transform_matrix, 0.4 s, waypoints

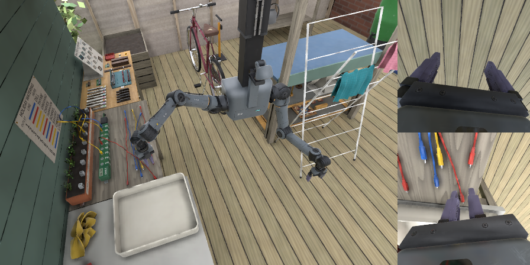R 365 -734 888, 9 4 -100, -42 91 0, 22. L 489 391 440, 0 0 -100, 0 100 0, 94. Base. Camera 1206 -508 1976, -67 7 -74, 20 98 -9
right matrix: -0.902 -0.423 0.090 0.365 -0.421 0.906 0.043 -0.734 -0.099 0.001 -0.995 0.888; gripper: 0.022
left matrix: -1.000 0.000 -0.003 0.489 0.000 1.000 0.000 0.391 0.003 0.000 -1.000 0.440; gripper: 0.094
base: 0.000 0.000 0.000

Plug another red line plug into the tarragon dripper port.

right matrix: -0.901 -0.423 0.093 0.369 -0.421 0.906 0.043 -0.734 -0.103 0.000 -0.995 0.889
left matrix: -1.000 0.000 0.000 0.494 0.000 1.000 0.000 0.392 0.000 0.000 -1.000 0.442
base: 0.053 0.004 0.001
